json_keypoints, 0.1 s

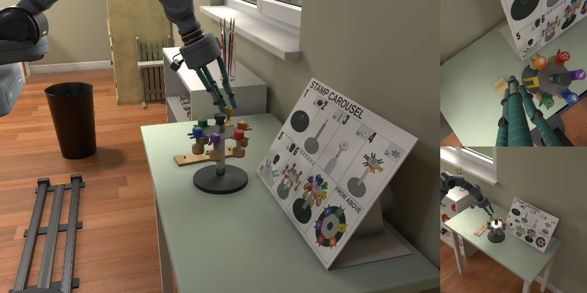R 704 -40 175, 39 -16 -91, 9 -97 21, 26. Camera 406 -1123 570, 23 88 -42, 97 -25 -1
{"arm": {"points": [657.8, -20.4, 284.3, 702.1, -17.5, 170.5, 706.2, -61.9, 180.2]}}

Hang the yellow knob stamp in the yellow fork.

{"arm": {"points": [658.2, -20.7, 284.1, 702.2, -20.6, 170.7, 705.8, -59.3, 179.1]}}
